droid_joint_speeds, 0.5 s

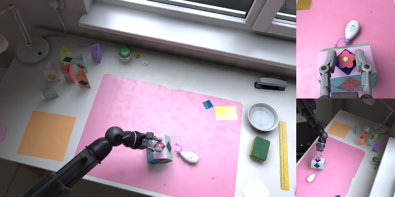R joints -12 103 114 -50 -52 -117, 874 51 120, 73 -46 -51, -54 -84 -1, 30. Torso joints 469. Camera 662 -180 1174, 24 37 -90, 85 -52 1

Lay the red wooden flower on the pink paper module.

[0.01, 0.006, 0.006, 0.11, -0.03, -0.09, 0.71, 0.000]
